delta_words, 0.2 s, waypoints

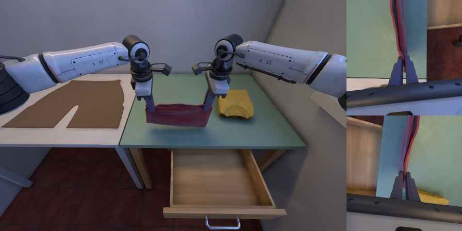R 145 393 448, -6 99 14, -4 -15 99, 8. L -93 393 438, 5 99 15, 5 15 -99, 8. Base. Head 3 45. Camera 1362, 0 71 71, 100 0 0

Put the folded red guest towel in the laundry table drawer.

R right 18 up 8 near 19 tipnear 1 close 1 L right 17 up 8 near 18 tipnear 1 close 4 E500500
